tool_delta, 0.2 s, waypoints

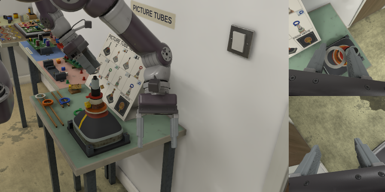R 47 443 595, 3 81 -59, -100 -1 -6, 74. L -174 415 1011, 62 78 -8, -14 0 -99, 46. Base. Camera 690, 2 46 89, 100 -3 0

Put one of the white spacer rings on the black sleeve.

R499499500 L521533498495501506490 B500501500
